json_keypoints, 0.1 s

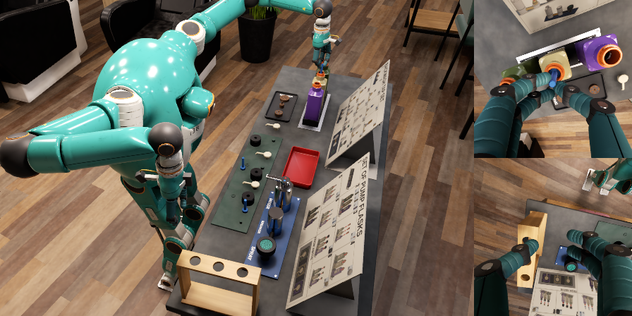R 269 -434 1092, 0 0 -100, -26 97 0, 36, tips 0 -27 145, 12 26 147, -12 26 147. L 480 496 1031, 11 6 -99, -37 -92 -10, 0, tips 0 9 145, 12 -10 147, -12 -5 145. Base. Camera 605 -985 1866, -23 69 -69, 95 31 0
{"right": {"points": [269.5, -433.2, 1212.1, 276.6, -460.8, 1092.2, 261.9, -406.6, 1092.0], "thumb": [0.0, -27.5, 145.5], "index": [11.5, 25.7, 146.5], "middle": [-11.5, 25.9, 146.7]}, "left": {"points": [466.9, 488.8, 1150.6, 475.8, 486.7, 1030.5, 483.3, 505.2, 1032.5], "thumb": [0.0, 8.9, 144.8], "index": [11.5, -10.3, 146.6], "middle": [-11.5, -4.5, 145.3]}, "base": [0.0, 0.0, 0.000]}

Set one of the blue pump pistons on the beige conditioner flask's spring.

{"right": {"points": [269.6, -433.5, 1211.9, 276.6, -460.9, 1092.0, 262.0, -407.0, 1091.9], "thumb": [0.0, -27.3, 145.5], "index": [11.5, 25.8, 146.5], "middle": [-11.5, 26.1, 146.6]}, "left": {"points": [466.7, 488.8, 1151.0, 475.7, 486.7, 1030.9, 483.2, 505.2, 1032.8], "thumb": [0.0, 9.0, 144.9], "index": [11.5, -10.8, 146.6], "middle": [-11.5, -5.3, 144.6]}, "base": [0.0, -0.1, 0.000]}
